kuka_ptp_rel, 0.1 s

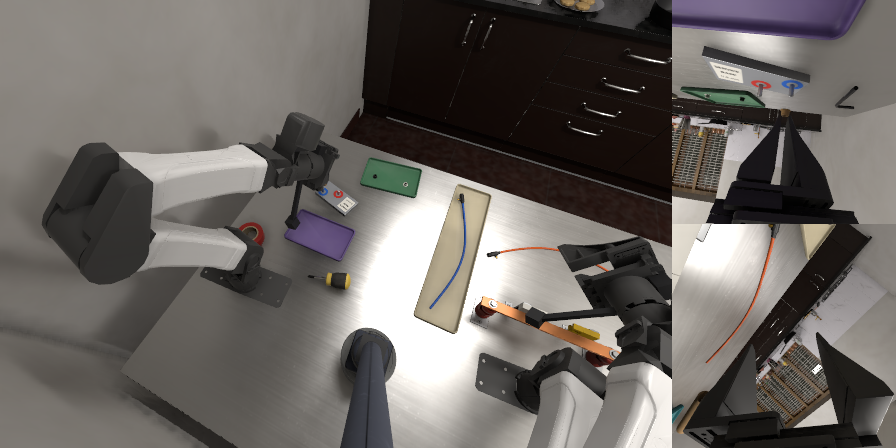R joints -26 -68 160 27 62 28, 275 -298 116, 90 7 -43, 23 75 61, 75. L joints 17 -29 153 7 94 1, 335 227 56, 74 -15 -65, 23 97 3, 8. Camera -96 25 630, 49 19 -85, 37 -93 0

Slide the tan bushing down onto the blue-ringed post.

L: GRIP(4.3)
